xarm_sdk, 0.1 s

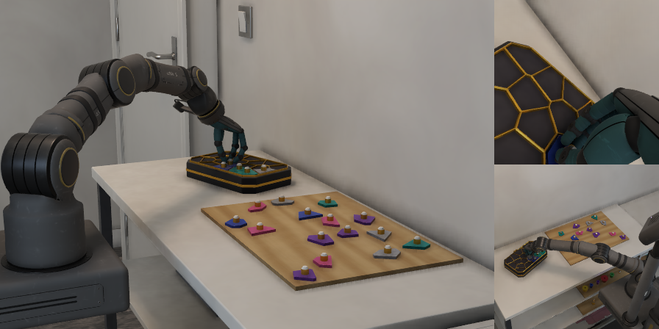R 552 422 56, 0 0 -100, 99 15 0, 6, tips 13 27 104, 18 43 103, 3 50 105. Base. Camera -122 -1334 513, 37 90 -24, 92 -38 -1
arm.set_servo_cartesian([552.0, 422.2, 56.1, -179.9, 0.2, 98.8])
arm.set_gripper_position(65)
arm.move_thumb(13.3, 27.4, 104.3)
arm.move_index(17.7, 42.8, 103.4)
arm.move_middle(3.1, 49.6, 104.8)
base.move(0.0, 0.0, 0.0)

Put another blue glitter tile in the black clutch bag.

arm.set_servo_cartesian([552.8, 421.8, 67.5, -179.9, 0.2, 98.8])
arm.set_gripper_position(169)
arm.move_thumb(13.3, 22.7, 104.5)
arm.move_index(17.8, 50.8, 104.5)
arm.move_middle(3.1, 54.3, 105.1)
base.move(0.0, 0.1, 0.0)
